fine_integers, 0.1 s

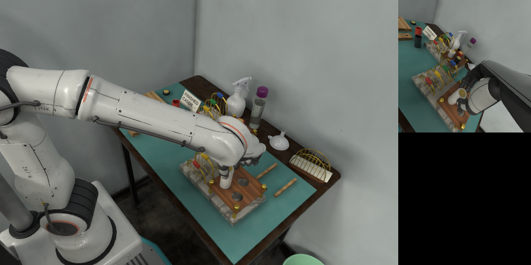R 480 -158 174, 2 4 -100, 95 29 3, 28, tips 21 40 177, 34 91 179, 9 89 178, -15 61 80, -31 59 72. Base. Camera 44 -465 808, 51 52 -69, 75 -66 5
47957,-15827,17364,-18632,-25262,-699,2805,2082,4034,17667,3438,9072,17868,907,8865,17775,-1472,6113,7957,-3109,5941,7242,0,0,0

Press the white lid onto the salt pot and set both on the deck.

47983,-15840,17148,-18634,-25260,-701,1291,2214,5642,17277,3305,8158,17563,896,8219,17466,-1504,6148,7890,-3026,5931,7287,-3,1,1
